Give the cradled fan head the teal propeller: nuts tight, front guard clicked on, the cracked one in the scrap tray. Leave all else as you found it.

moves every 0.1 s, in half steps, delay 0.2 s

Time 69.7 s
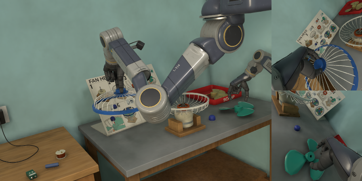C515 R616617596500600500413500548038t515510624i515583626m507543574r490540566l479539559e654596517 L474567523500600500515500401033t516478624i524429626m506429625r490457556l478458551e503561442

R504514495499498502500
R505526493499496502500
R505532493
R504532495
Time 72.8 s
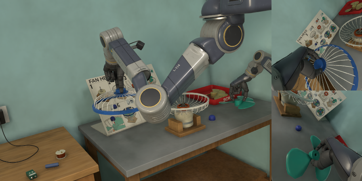C515 R615613595500600500412500547021t515521624i515570625m507543567r490540559l479540554e654596519 L474567523500600500515500401033t516478624i524429626m506429625r490457556l478458551e503561442

R454408476500522500500
R448410473500522500500t503526493m500501498r499501499l500501499
R441418470497522501500
R432430466497524501500
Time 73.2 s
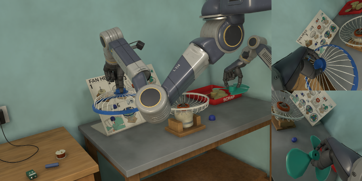C515 R605593590500600501420500560021t515521624i515570625m507543564r490541557l478541552e652595528 L474567523500600500515500401033t516478624i524429626m506429625r490457556l478458551e503561442

R421454460500524500500m500501499r500502499l500500499
R412474456500522500500
R407490454499522502500
R405498453499522502500
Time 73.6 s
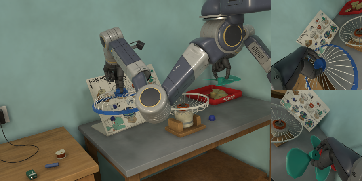C515 R590583583500600500431500572022t515521624i515570625m507545562r490543556l478542551e647593537 L474567523500600500515500401033t516478624i524429626m506429625r490457556l478458551e503561442

R408502452499522502500
R407502454500522500500
R407502454500520500500e435472520
R407500454499520502500
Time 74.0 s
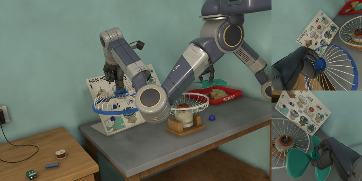C515 R566582571501600500445500584022t516521624i515570625m507545562r490543556l478542551e632588543 L474567523500600500515500401033t516478624i524429626m506429625r490457556l478458551e503561442

R410500455499520502500
R419500456499520502500
R440500468501516503500
R461500479502508501500
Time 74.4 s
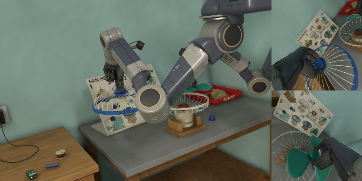C515 R548583563501600500457501590022t516521624i515570625m507545562r490543556l478542551e620583544 L474567523500600500515500401033t516478624i524429626m506429625r490457556l478458551e503561442

R482498490500504500500
R497498497
hold
hold
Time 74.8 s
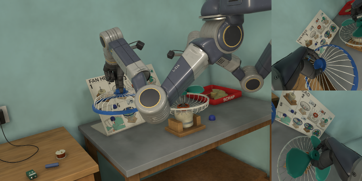C515 R540583559501600500463500593022t516521624i515570625m507545562r490543556l478542551e612578543 L474567523500600500515500401033t516478624i524429626m506429625r490457556l478458551e503561442

hold
R503500499502500501500
R503506499505504498500
R501510498506506496500
R500510500506504496500
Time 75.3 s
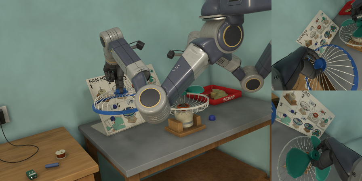C515 R540583559500600501464499593022t516521624i515570625m507545562r490543556l478542551e612578542 L474567523500600500515500401033t516478624i524429626m506429625r490457556l478458551e503561442

R500508500503502497500
R503510499
R503510499
R503510499
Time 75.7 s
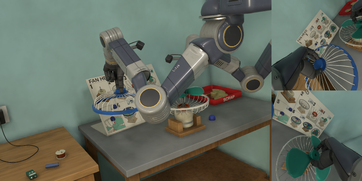C515 R539586559503600504466497594022t516521624i515570625m507545562r490543556l478542551e611578542 L474567523500600500515500401033t516478624i524429626m506429625r490457556l478458551e503561442

R504510500
R504510500
R503508499
R503508499
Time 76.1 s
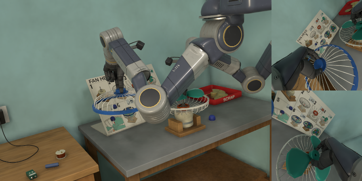C515 R539588559504600504466497594022t516521624i515570625m507545562r490543556l478542551e613579541 L474567523500600500515500401033t516478624i524429626m506429625r490457556l478458551e503561442

R503510499
R503510499
R503510499
R503510499
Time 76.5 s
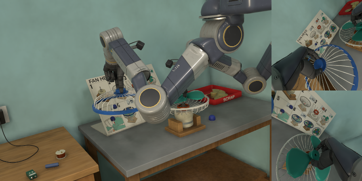C515 R539591559503600504466497594022t516521624i515570625m507545562r490543556l478542551e614581541 L474567523500600500515500401033t516478624i524429626m506429625r490457556l478458551e503561442

R503510499
R503510499
R503510499
R504508500
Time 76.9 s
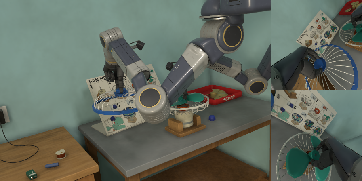C515 R539593559503600504466497594022t516521624i515570625m507545562r490543556l478542551e615581540 L474567523500600500515500401033t516478624i524429626m506429625r490457556l478458551e503561442

R504506500
R503504499
hold
hold
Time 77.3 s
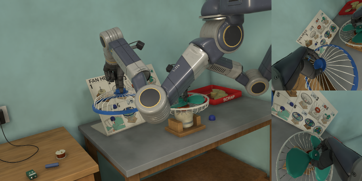C515 R539595559503600504466497594022t516521624i515570625m507545562r490543556l478542551e616582540 L474567523500600500515500401033t516478624i524429626m506429625r490457556l478458551e503561442

R503498499
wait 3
R503500499t502519496i502482495
Rt500506499i500495499
R503502499t500499500i500501500
